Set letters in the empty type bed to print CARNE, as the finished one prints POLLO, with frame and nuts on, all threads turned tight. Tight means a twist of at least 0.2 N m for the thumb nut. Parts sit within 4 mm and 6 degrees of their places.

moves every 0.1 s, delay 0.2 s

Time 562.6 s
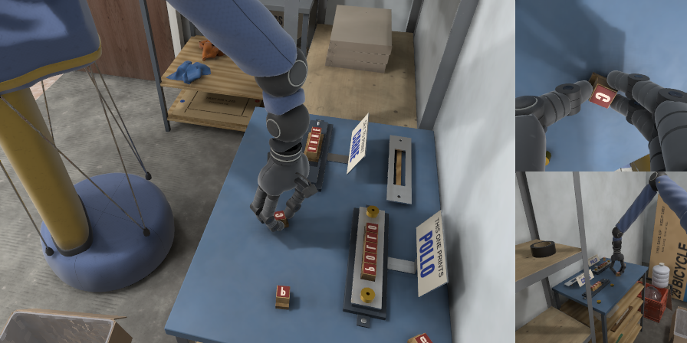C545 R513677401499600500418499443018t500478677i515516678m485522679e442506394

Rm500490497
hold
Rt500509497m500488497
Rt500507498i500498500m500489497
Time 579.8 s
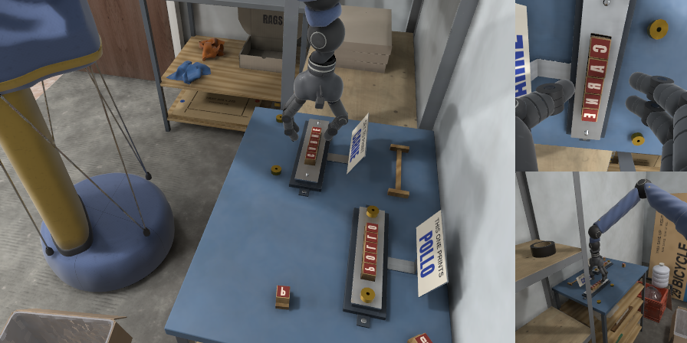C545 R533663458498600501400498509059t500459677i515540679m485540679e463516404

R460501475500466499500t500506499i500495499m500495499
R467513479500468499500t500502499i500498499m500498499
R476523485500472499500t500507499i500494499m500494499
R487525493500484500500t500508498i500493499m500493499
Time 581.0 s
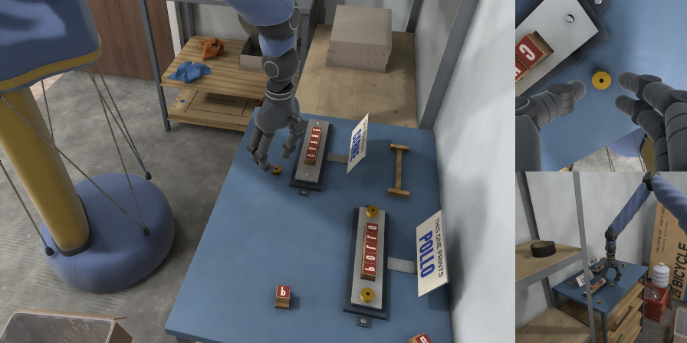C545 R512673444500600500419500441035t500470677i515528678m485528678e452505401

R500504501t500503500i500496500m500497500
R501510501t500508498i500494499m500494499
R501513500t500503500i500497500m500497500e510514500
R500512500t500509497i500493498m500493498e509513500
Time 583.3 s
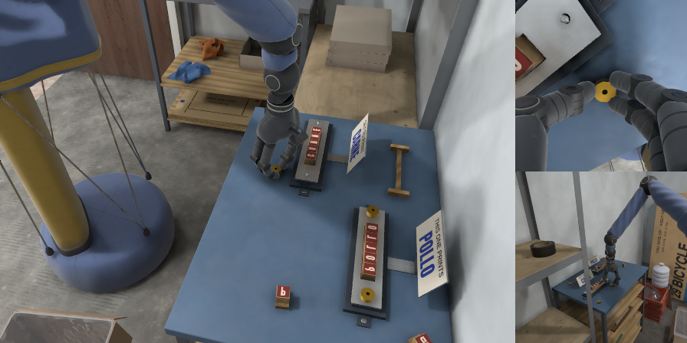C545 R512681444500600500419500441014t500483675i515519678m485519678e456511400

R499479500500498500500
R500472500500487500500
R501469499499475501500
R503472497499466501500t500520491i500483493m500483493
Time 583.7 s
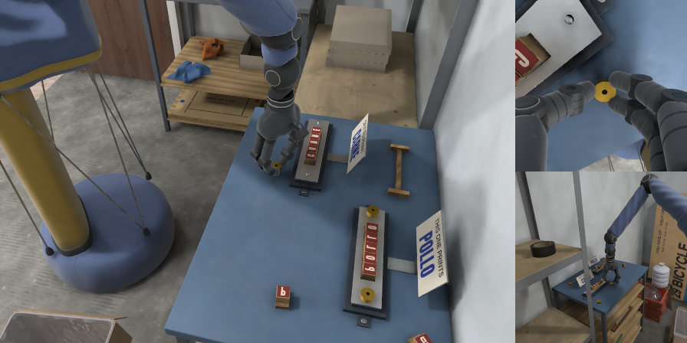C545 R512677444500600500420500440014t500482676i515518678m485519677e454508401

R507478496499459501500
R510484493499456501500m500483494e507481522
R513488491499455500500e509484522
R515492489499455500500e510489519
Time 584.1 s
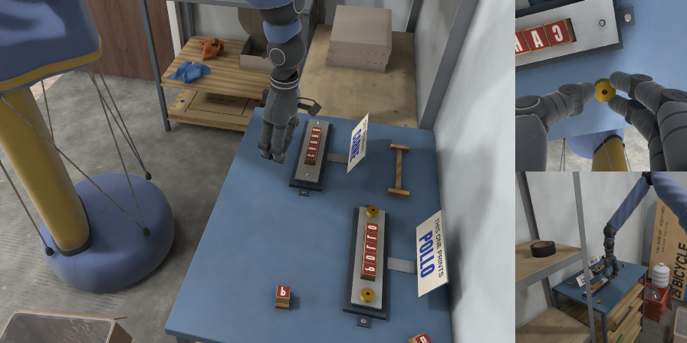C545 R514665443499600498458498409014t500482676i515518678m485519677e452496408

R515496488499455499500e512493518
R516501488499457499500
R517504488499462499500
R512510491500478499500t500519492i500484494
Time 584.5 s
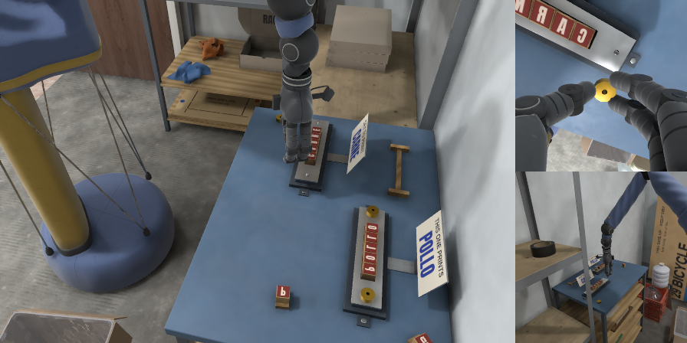C545 R521663438501600496526496403014t500482676i515518678m485519678e456489418

R505515495500492499500
R501512498
R499505500
R498500501
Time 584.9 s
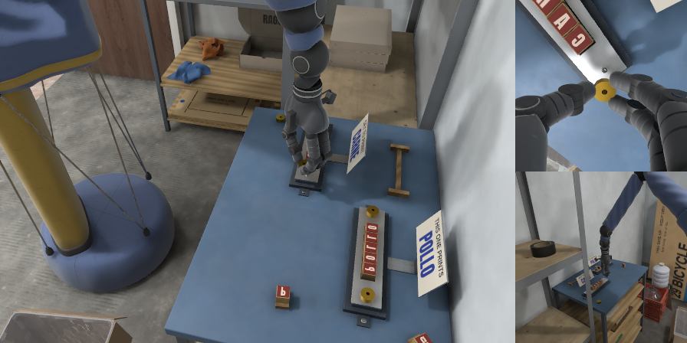C545 R527668434503600496559495419014t500482676i515518678m485519678e461491421

R498499501
R499499501t500518492m500485494
Ri500485494
hold
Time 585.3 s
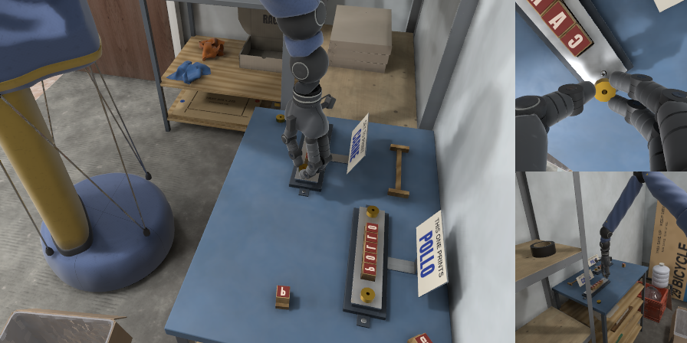C545 R527670434503600496559495419014t500482676i515518678m485519678e462492420

Rm500484494
R499498501500499500500i500484494
R501499502500493500500
R503501503500487500500
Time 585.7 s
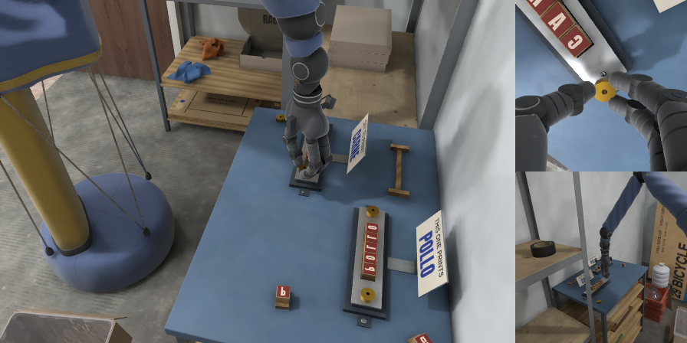C545 R527670434503600496559495419014t500482676i515518678m485519678e462493420

R504501504500486501500
R503501504500488501500
R502501503500492500500
R499502501
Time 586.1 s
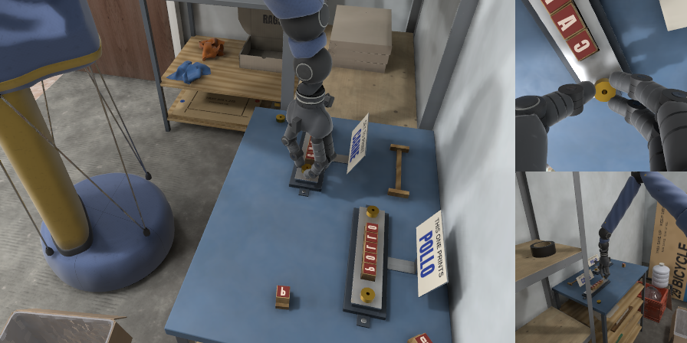C545 R529671436502600496572496431014t500482676i515518678m485519678e465493423

R498502500
R499502500
R499501500
R499501501
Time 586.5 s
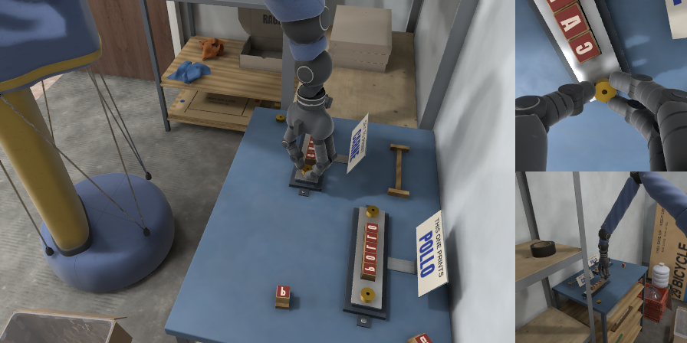C545 R529673436503600497576496435014t500482676i515518678m485519678e466494424

hold
hold
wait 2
R500499500500522500500
R500499500501543501500
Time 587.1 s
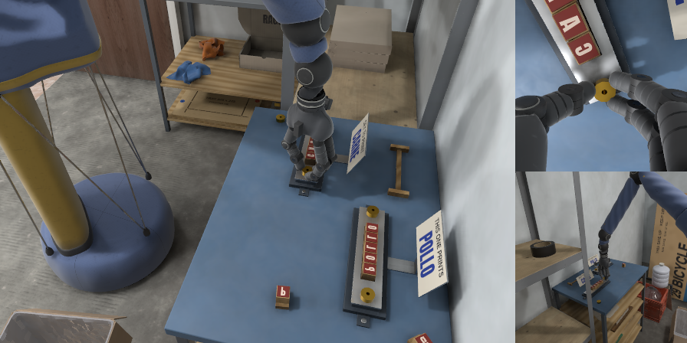C545 R529673436503600497576496435014t500482676i515518678m485519678e467495424

R500499500502550501500e495520476
R500499500501550500500
R500499500501551500500
R499499500501551500500
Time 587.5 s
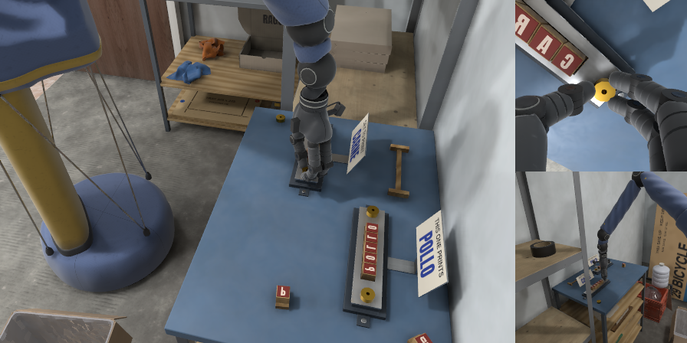C545 R530673436500600498534498406014t500482676i515518678m485519677e464499417

R499499500501550500500
R499499500500550500500
R499499500500551500500
R499499500500550500500
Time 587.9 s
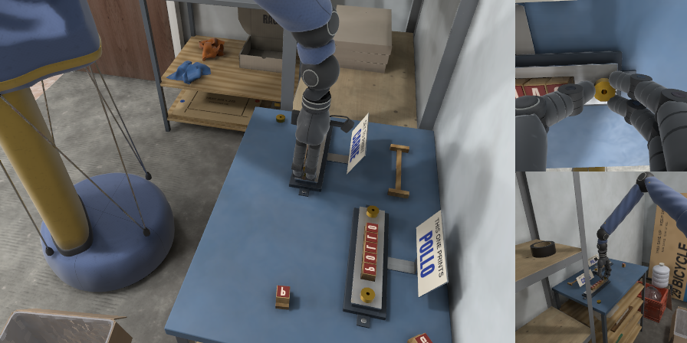C545 R531673436499600500458500409014t500482676i515518677m485519677e459508405

R499499500499550500500e494522483
R498499501499550500500
R498499501500550500500
R498499501500549500500
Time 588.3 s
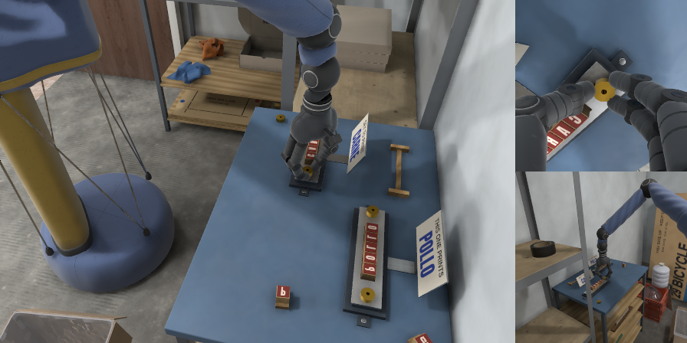C545 R531673435500600500407500464014t500482676i515518677m485519677e455516397

R498499501499548500500
R498499501499548500500
R498499502500548500500e497521490
R498499502500548500500
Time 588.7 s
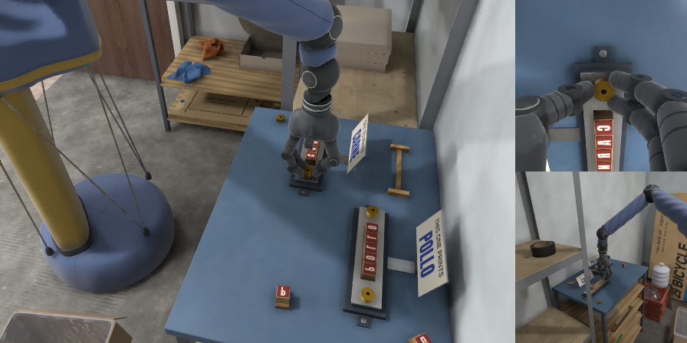C545 R531673435500600500408500539014t500481676i515518677m485518677e452525390

R498499502500547500500
R498499502500548500500
R498499503500548500500
R498499503500547500500
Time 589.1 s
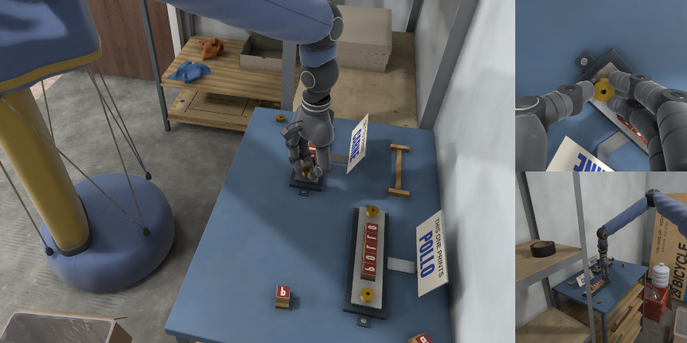C545 R530673434500600500458500591014t500481676i515517677m485518677e449532386

R498499503500547500500
R498499503499548500500
R498499503499548500500
R499499503500548500500
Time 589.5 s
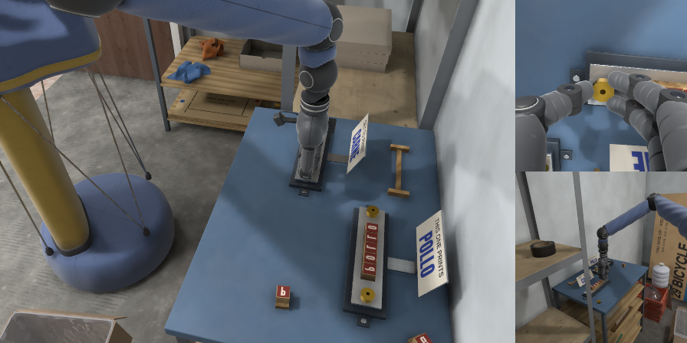C545 R530673434500600500530500595014t500480676i515517677m485517677e447539383

R498499503500548500500
R498499504500547500500
R499499504500546500500i500488495m500487495
R499499504500546500500t500510497i500494498m500494498
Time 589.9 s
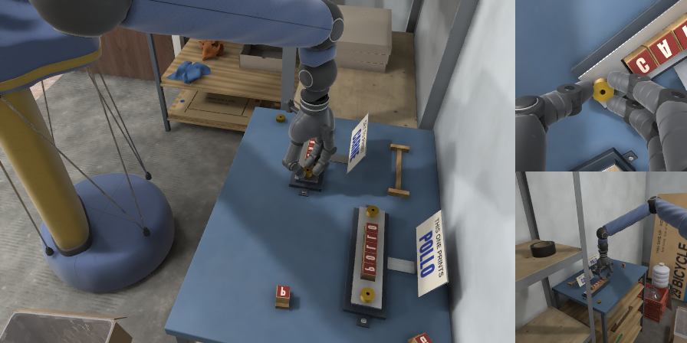C545 R529673434500600499587500550014t500480676i515516677m485517677e446544381

R499499504500546500500t500499500i500501500m500499500
R499499504500539500500t500498500i500502500m500501500
R499501503500522500500t500497500i500503500m500502500
R500503502t500497500i500503500m500502500
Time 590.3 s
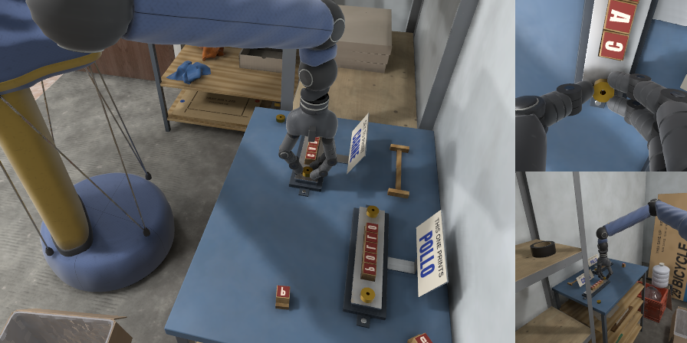C545 R529673435500600499598500481016t500480677i515517677m485519677e446548380

Ri500503500m500501499
Rt500497500
hold
hold
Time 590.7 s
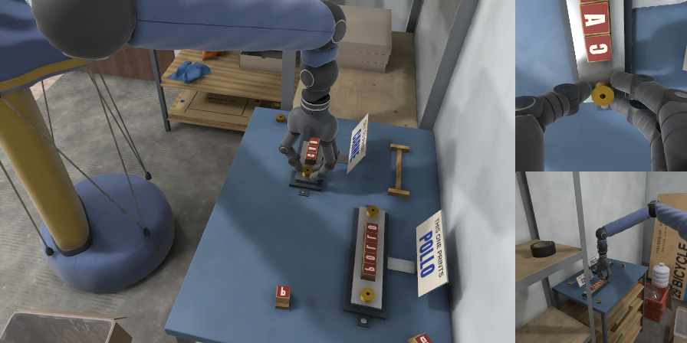C545 R530674436500600500592500462021t500477676i515520677m485522678e446550380

R498492498500480499500e498488501
R497486496500459499500t500497501e498479503
R497487497500452500500t500499500i500502500e499482503
R498493499501452500500i500502501m500500501
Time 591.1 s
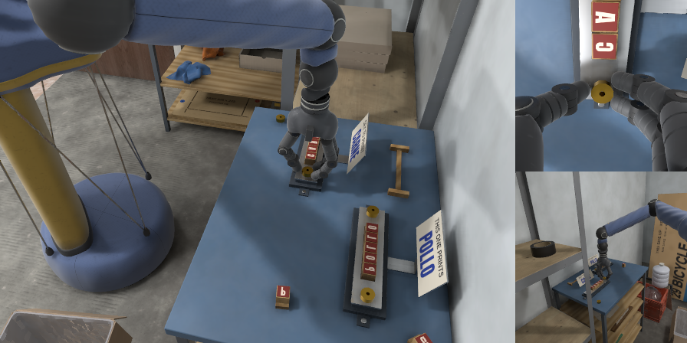C545 R530673435500600500598500482024t500475676i515521677m485523677e446548380

R499498499501452500500i500502501m500501501
R499499499500453500500i500502501
R499498500500453500500
R499498500501453500500
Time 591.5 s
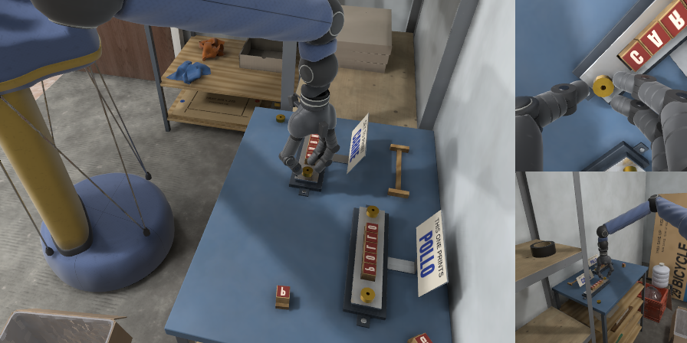C545 R529671434500600500585500553026t500474676i515523678m485523678e445541381

R499498500501452500500e504489505
R499498500500453499500
R500497501500452499500m500501500
R500498501501453500500
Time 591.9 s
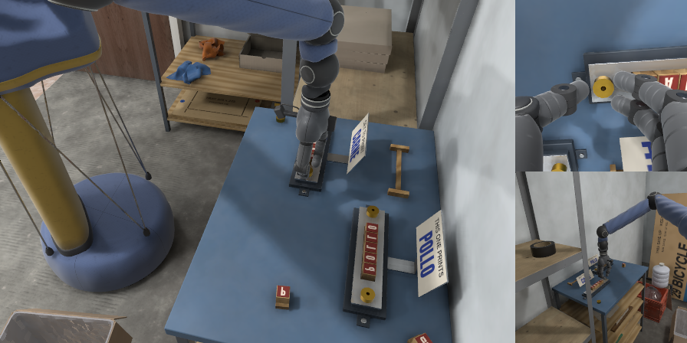C545 R530671434500600500527500596026t500474676i515524678m485523678e447536383

R500498500501453500500e506488508
R499498501500452499500
R499498502500451499500
R499498502501451500500
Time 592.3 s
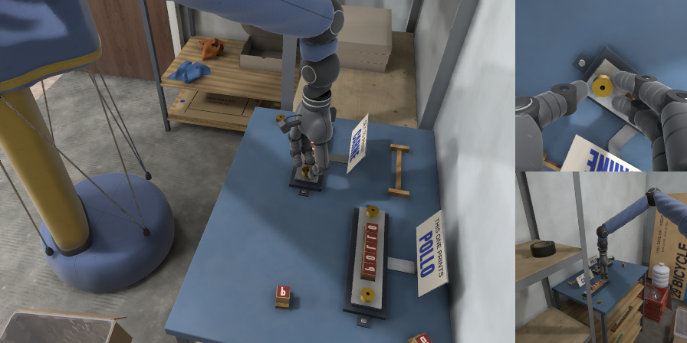C545 R530671434500600500456500590027t500474676i515524678m485524678e448530386

R499498501501451500500e508485512
R500498501500451499500
R499498501500451499500
R498497501501451500500
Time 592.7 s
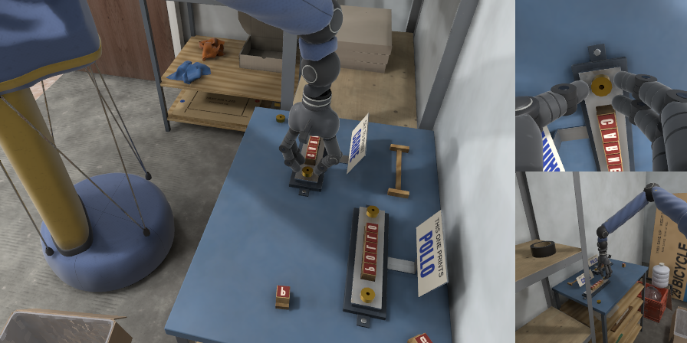C545 R530671435500600500406500535027t500474676i515524678m485524678e451522391

R498497501501450500500e509483515
R499498501501451499500
R499498500501451499500
R498498500500450500500
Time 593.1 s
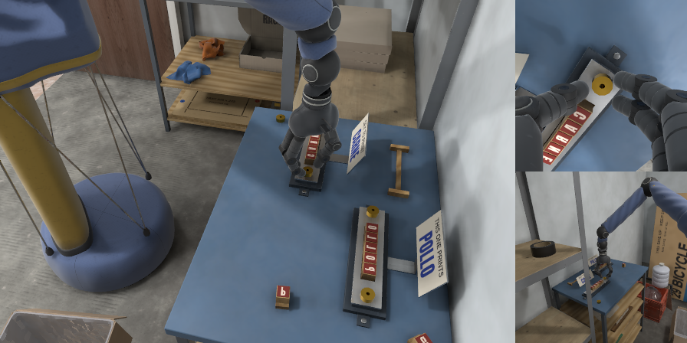C545 R530670435500600500408500460027t500474676i515524678m485524678e454513398

R498498500500450500500
R498498501501450500500e511485521
R497498500501451499500
R497497500501450499500
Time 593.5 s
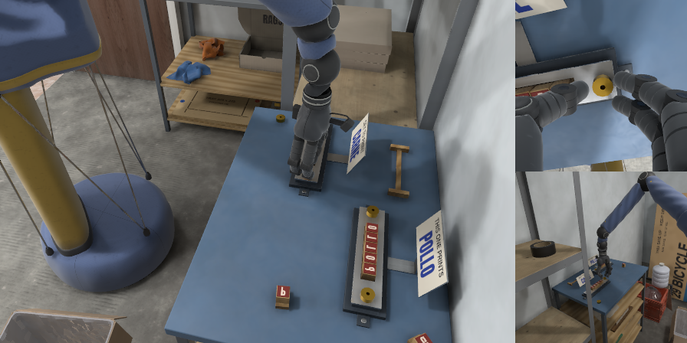C545 R530670436499600500461499408027t500474676i515524678m485524678e458505406

R498498500500450500500
R499498500500452500500
R498502500501467500500
R498507499501486500500t500501500i500498500m500499500
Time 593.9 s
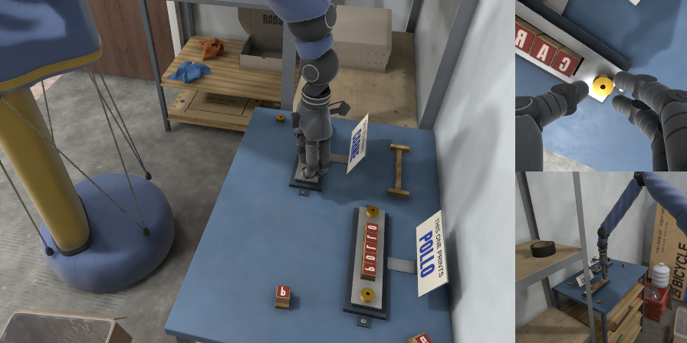C545 R530670436499600499536500407027t500474676i515524678m485524678e462497416

R498507500t500504500i500495500m500495500
R499503501
R499499502500508499500t500504500i500495500m500495500
R499498501499518499500t500501500m500496500
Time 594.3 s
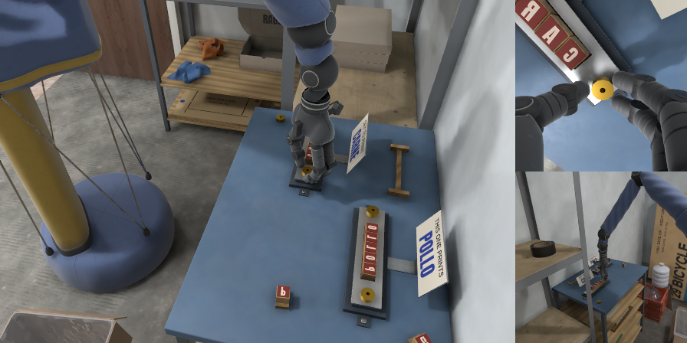C545 R530673436499600500555501417023t500476676i515521678m485522678e465497420

R499498501499530500500t500506498i500495498m500495498
R499499501500542500500t500517493i500487494m500487495e496517481
R499499501500548500500t500527487i500478490m500479490
R499498501500550500500t500527486i500478490m500478490
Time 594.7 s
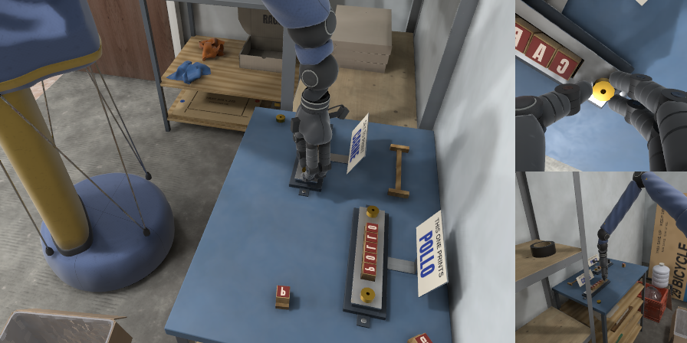C545 R530673436500600500523500403017t500479676i515518678m485519678e464499416

R499498501500551500500t500528486i500477490m500477490
R499498501499551500500m500477490
R499498501499550501500
R499498501500550501500
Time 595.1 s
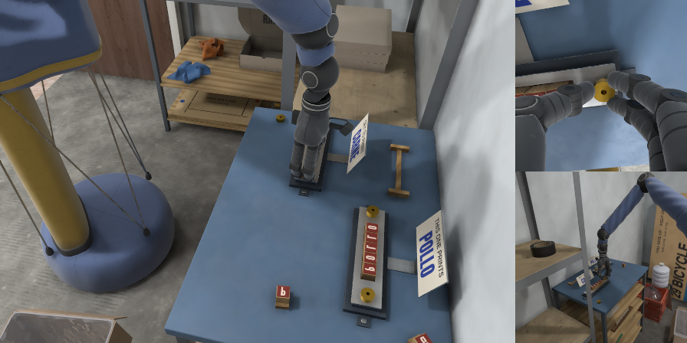C545 R531674436500600501449501414013t500482675i515516677m485518677e459507406

R498498501500550500500
R498498500499550500500e494522484
R498498500499550500500
R498498501499550500500
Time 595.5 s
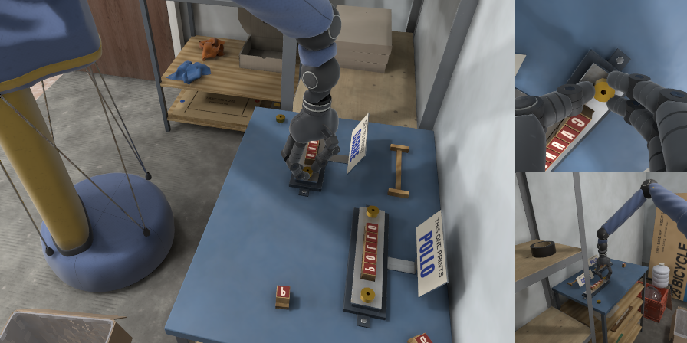C545 R531674435500600501403500475013t500482675i515516677m485518677e455516397

R498498501500548500500
R498498500500548500500
R498499500500548501500e498522490
R498498500500548501500
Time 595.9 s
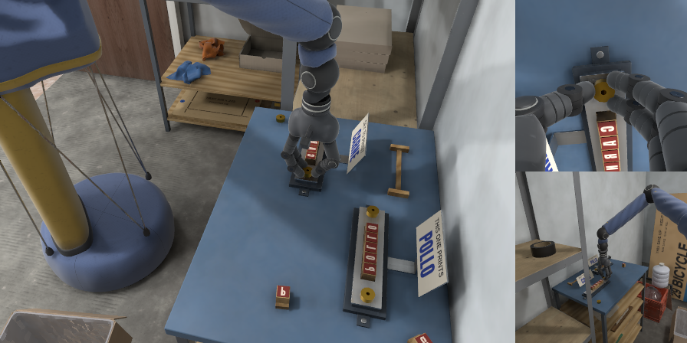C545 R531674434501600500412500548013t500482675i515516677m485518677e451524390

R498498501499548500500
R498499500499547500500
R498499500500549500500
R498498500500549500500
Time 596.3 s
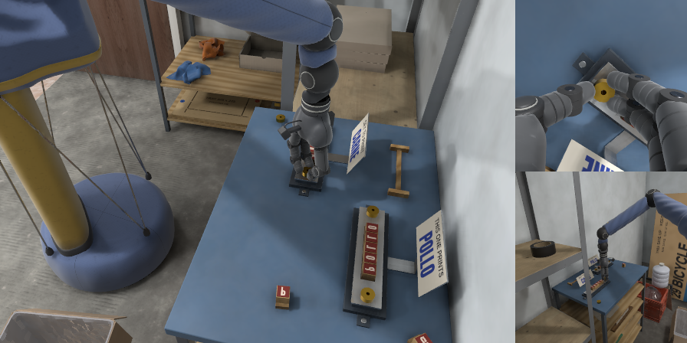C545 R530674434500600500467500595013t500482675i515516677m485518677e449532386

R498498501499548500500
R498499501499548500500
R498499501500548500500
R498498501500548500500
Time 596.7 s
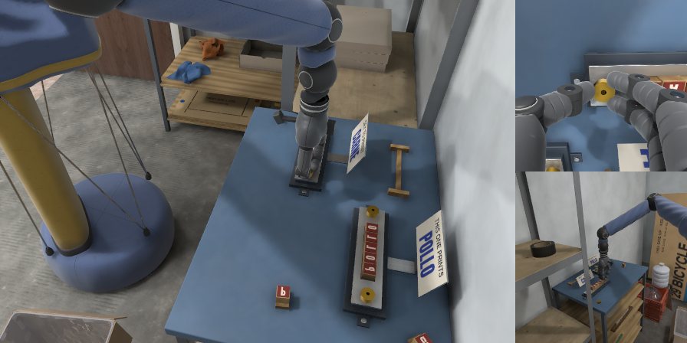C545 R529674434500600500540500592013t500482675i515516677m485518677e447538383

R498498501499547501500e502513498
R499499501499546501500
R499499501500546500500
R499498500500546500500
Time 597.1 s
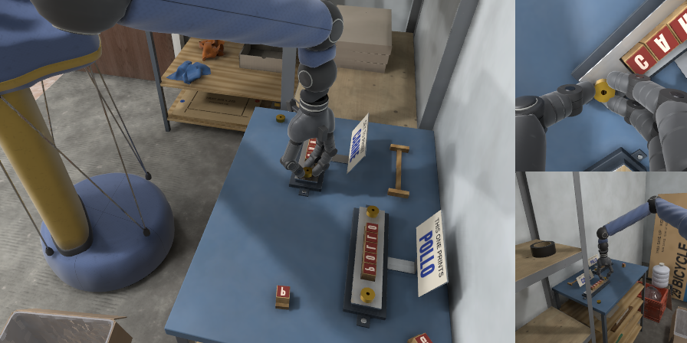C545 R529674434500600500591500541013t500482675i515516677m485518677e446543381

R499499500499546500500t500518492i500486495m500484494
R499499501499546500500t500504499i500496499m500496499
R499498501500546500500t500499500i500501500m500501500
R498499500500532500500t500498500i500502500m500502500
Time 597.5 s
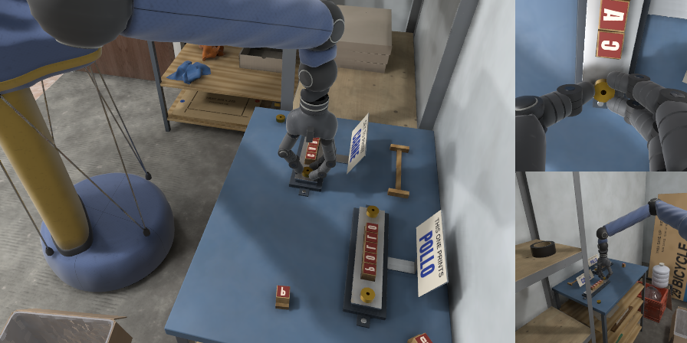C545 R529674435500600500596500472013t500481675i515516677m485518677e446547380

R498499500500513500500t500498500i500502500m500503500
hold
Ri500501500
Rt500499499i500501499
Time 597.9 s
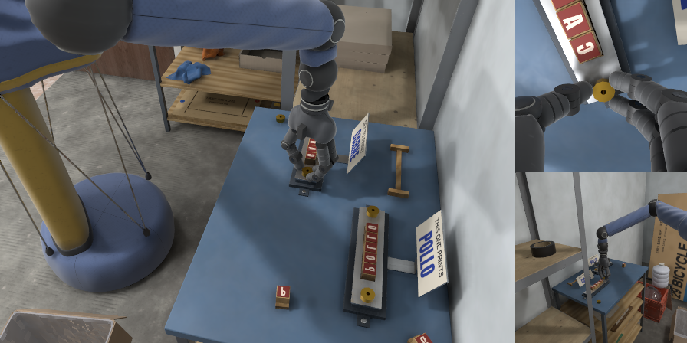C545 R529674435500600500579500438019t500478675i515518677m485521678e445548379

R498495499500485500500
R499489499500466500500
R499488499500456500500t500501500
R499493500500454499500t500500501i500502501
R499497500500453499500t500499501i500503501m500501500
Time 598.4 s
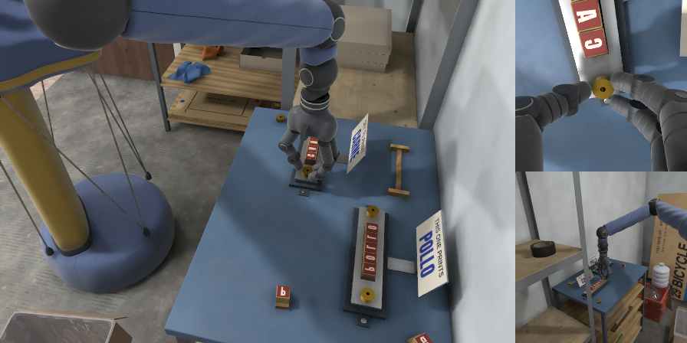C545 R529672434500600500592500460021t500477675i515520677m485522678e445547379

R498499500500453500500t500498501i500504501m500502500e504494504
R499499500501454500500t500498501
R499498499501454500500t500498501
R499497499500453500500
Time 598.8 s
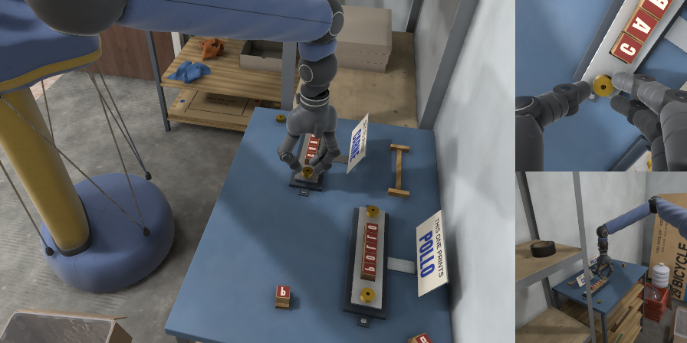C545 R529671434500600500595500530023t500477675i515522677m485523678e445542381

R499498500500452500500
R499498500501452500500e504490505
R499498500501451499500t500499500
R500498501500451499500
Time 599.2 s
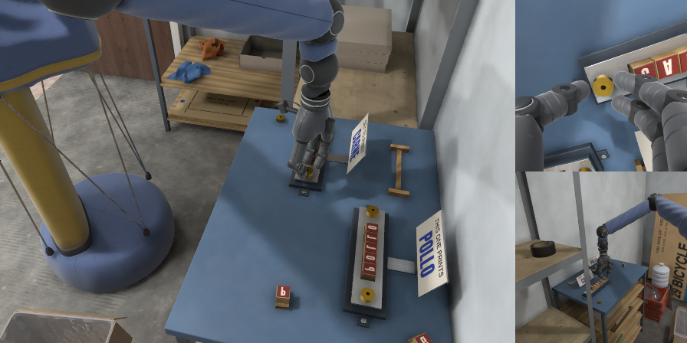C545 R530671434500600500552500586026t500475676i515523678m485524678e446538382

R499498501500452500500
R499498500500452500500e505485508
R500498501501452499500
R499498502501452500500
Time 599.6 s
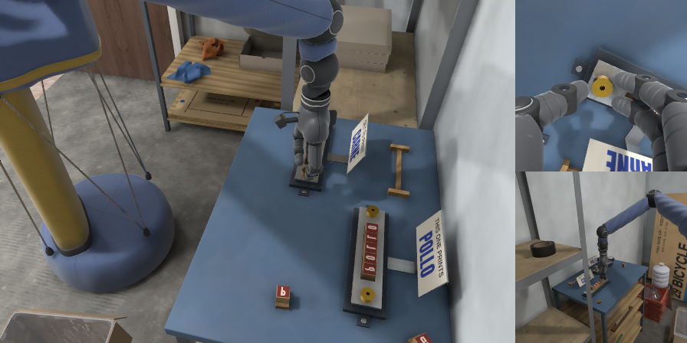C545 R530671434500600500479500598026t500474676i515523678m485524678e448532385

R499498501501452500500
R500498501501452499500
R500497501500451499500e508483513
R498498502500452499500
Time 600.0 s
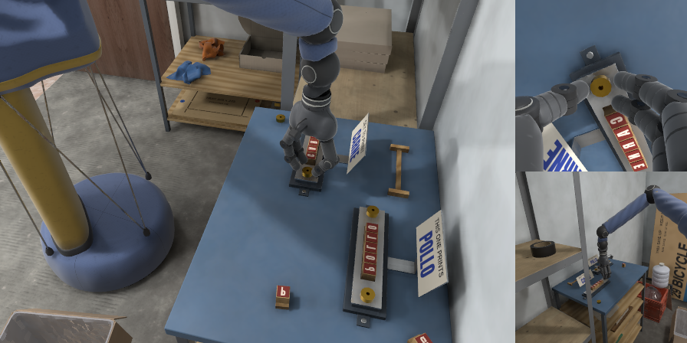C545 R530671435499600500419499559027t500474676i515523678m485524678e450524390

R499498502501451500500
R499498501501451500500
R499498500500450499500e510482517
R498497500500449499500
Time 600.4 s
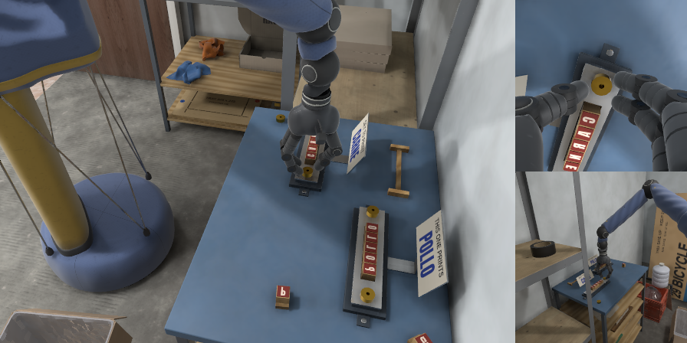C545 R530671435499600500401500487027t500474676i515523678m485524678e453516396

R497497501501450500500
R497498501501450500500
R498498500501450499500
R498498500501449499500
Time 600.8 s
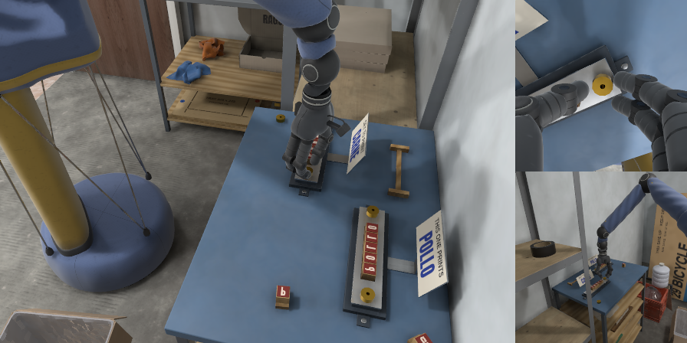C545 R530670436499600500438500421027t500474676i515523678m485524678e457507404

R498498500500449500500e513486524
R498497500500450500500
R499498500500452500500
R498504500501469500500
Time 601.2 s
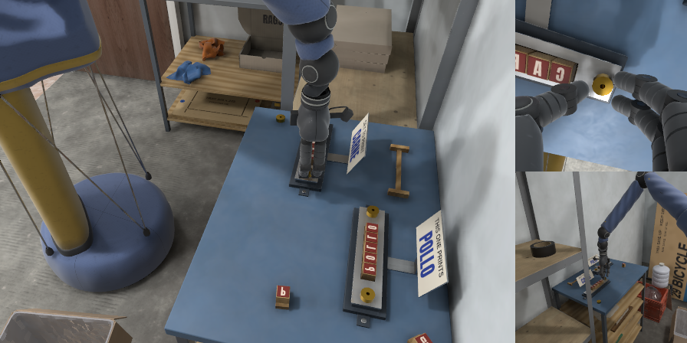C545 R530670436500600500511500401027t500474676i515523678m485524678e461499414

R498509500t500503500i500498500m500498500
R498507500500499499500t500505500i500496500m500496500
R499502501500501499500
R498499501500509500500t500504500i500496500m500496500
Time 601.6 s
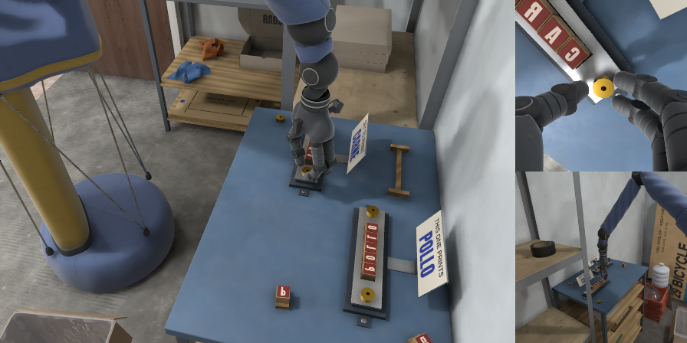C545 R530673436499600500555501417026t500475676i515523678m485524678e465497420

R499498501500520500500t500499500i500496500m500496500
R500498501500533500500t500509497i500494498m500494498
R500499500499544500500t500518492i500487495m500488495e495517480
R499499501499549500500t500527488i500482492m500481492
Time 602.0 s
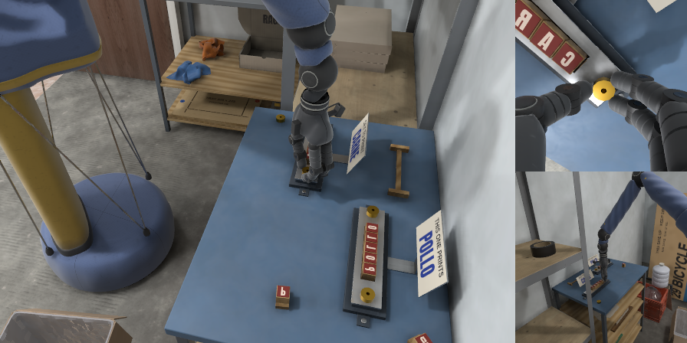C545 R530674436500600500542500409018t500479677i515520678m485520678e464499417

R499498501500550500500t500527486i500481491m500480491
R499498500500550500500t500528486i500480491m500478491
R499498500499550500500t500527486
R499498500499550500500
